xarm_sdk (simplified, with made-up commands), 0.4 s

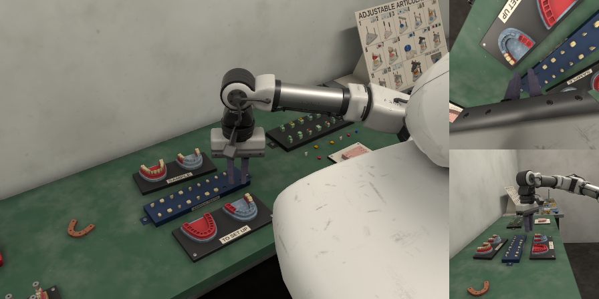R 663 55 63, 0 0 -100, 34 94 0, 16. Base. Camera -19 338 689, 75 -28 -60, -36 -93 -1
arm.set_servo_cartesian([663.1, 55.0, 62.7, -179.9, 0.0, 160.4])
arm.set_gripper_position(126)
base.move(0.0, 0.0, 0.0)

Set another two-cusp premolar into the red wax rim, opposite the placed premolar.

arm.set_servo_cartesian([686.3, 67.8, 63.7, -179.9, -0.1, 143.0])
